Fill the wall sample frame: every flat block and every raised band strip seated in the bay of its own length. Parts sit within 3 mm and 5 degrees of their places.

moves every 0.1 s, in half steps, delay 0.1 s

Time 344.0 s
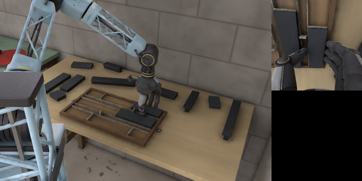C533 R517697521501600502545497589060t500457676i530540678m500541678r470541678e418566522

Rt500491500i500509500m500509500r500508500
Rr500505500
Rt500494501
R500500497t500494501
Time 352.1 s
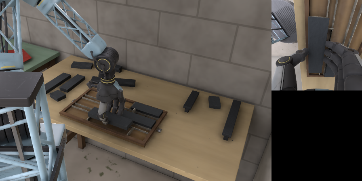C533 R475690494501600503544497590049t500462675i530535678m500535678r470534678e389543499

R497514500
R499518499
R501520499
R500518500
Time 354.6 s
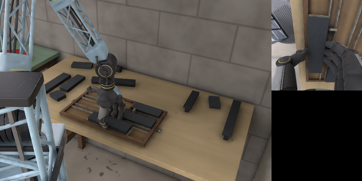C533 R475696494501600503544497590049t500462675i530535678m500535678r470534678e414529480

Re526488475
Re524488476
Re523490478
Re522492476
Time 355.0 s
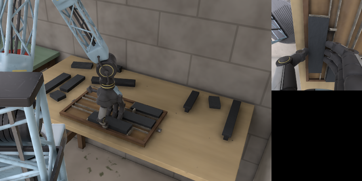C533 R475696494501600502544497590049t500462675i530535678m500535678r470534678e419526476

R500498500503500500500
Re520492478
Re522492479
Re522494479
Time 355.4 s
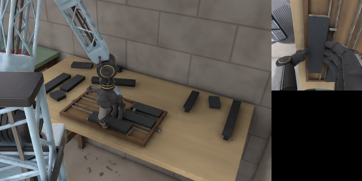C533 R475696494501600504544496590049t500462675i530535678m500535678r470534678e423525472

Re519494479
Re517496481
Rt500523493e517496481
Rt500511498i500494499m500494499r500494499e515496484
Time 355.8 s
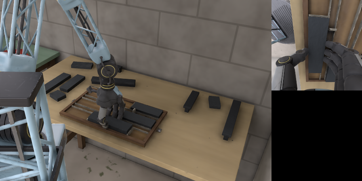C533 R475696494501600504544496590049t500462675i530535678m500535678r470534678e427524468

Rt500499500i500500501m500500501r500500501e512496487
Ri500501500m500501500r500501500
hold
Rt500500499i500501499m500501499r500501499
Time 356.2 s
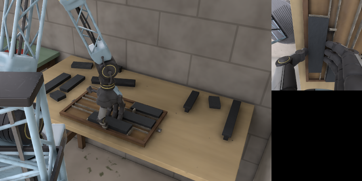C533 R475696494501600504544496590052t500461676i530536678m500536678r470535678e428523466

Rt500497500i500504500m500504500r500504500
Rt500493500i500507500m500507500r500508500
hold
Rm500504500
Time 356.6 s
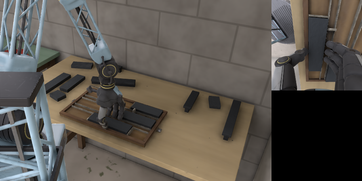C533 R475696494501600504544496590060t500457675i530541678m500540678r470540678e428523466

hold
hold
R499500499m500501500
hold
R499498499
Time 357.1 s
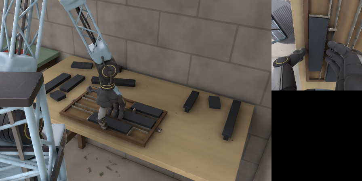C533 R474696494501600504544496590065t500454675i530543678m500543678r470543678e428523466

R500488500
R501472501
R491456513500496500500
R472448528500486500500
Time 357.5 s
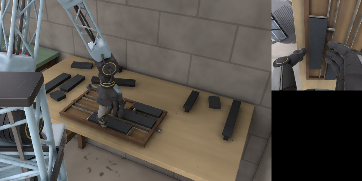C533 R474691495501600504543496590065t500454675i530543678m500543678r470543678e425521462

R451456548499476499500
R437470564499468499500
R429486576499462501500
R424496577499460501500
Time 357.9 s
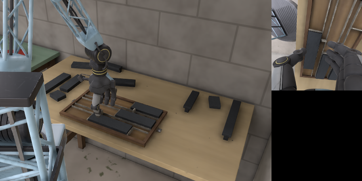C533 R462684507501600503523497597065t500454675i530543678m500543678r470543678e417519458

R424500577500462500500
R424500577500462500500
R423500576501462501500
R426500576501460501500
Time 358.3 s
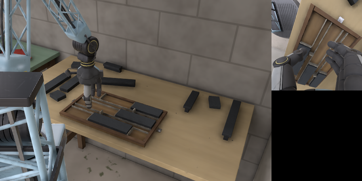C533 R447684522501600503496497600065t500454675i530543678m500543678r470543678e412520463

R426500576501462501500
R424498574501462501500
R426500576501462501500
R426500576501462501500
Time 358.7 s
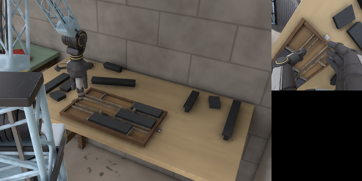C533 R432684538500600503469497595065t500454675i530543678m500543678r470543678e408523470

R426500576500462500500
R426500576500462500500
R424498574501462501500
R426500576501462501500
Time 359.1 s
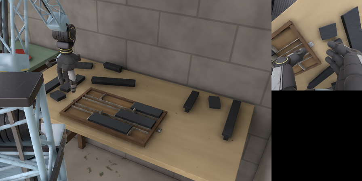C533 R417685553499600502445498584065t500454675i530543678m500543678r470543678e404527477

R426500576501462501500
R424500577501462501500
R426500576500462500500
R426502576500462500500e475532545
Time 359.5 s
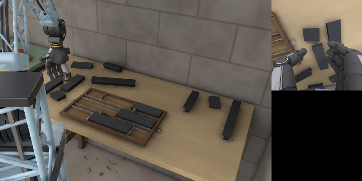C533 R402685568498600501425498566065t500454675i530543678m500543678r470543678e400532486

R431510570501464501500e475534545
R439518561501468501500e481534545
R458522543501478501500
R477528522501488501500
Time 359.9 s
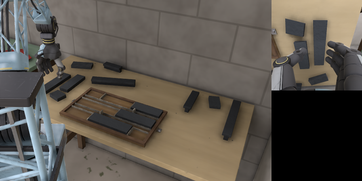C533 R389688581498600500412498548065t500454675i530543678m500543678r470543678e396539496

R493524507
R500516500
R501508501
hold
